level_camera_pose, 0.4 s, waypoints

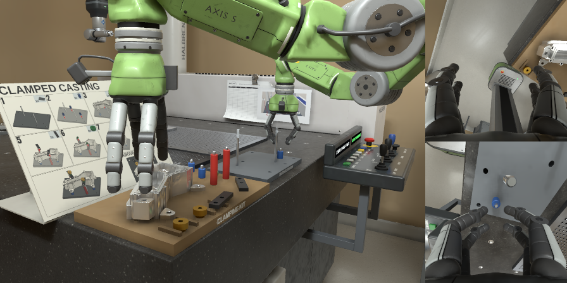R 230 229 1173, 1 100 6, -97 -1 24, 27, tips 18 -21 146, 18 22 146, -18 21 146, -18 -21 146. L -94 133 481, 0 100 0, 0 0 100, 126, tips 18 74 147, 18 -74 147, -18 -74 147, -18 74 147. Base. Camera 1157, 0 20 98, 100 -2 0
R557557543501600506403499524027t500500500i500500500m500500500r500500500 L476533370500600500500500600126t500500500i500500500m500500500r500500500 B500500500

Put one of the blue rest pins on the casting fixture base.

R557547543501600506403500524027t500499500i500499500
